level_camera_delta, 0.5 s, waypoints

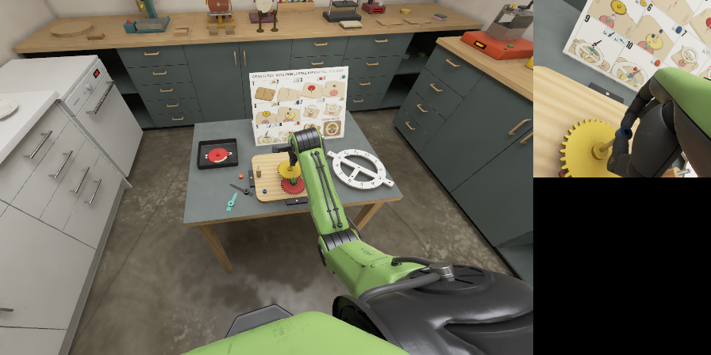R 94 574 529, 0 100 3, 3 -3 100, 4, tips 18 33 106, 18 59 108, 6 45 63, -11 43 56. Base. Camera 669, 0 79 61, 100 0 0

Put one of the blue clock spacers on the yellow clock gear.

R500503500500500500496t500509496i502490495m500500500r500500500 B500500500
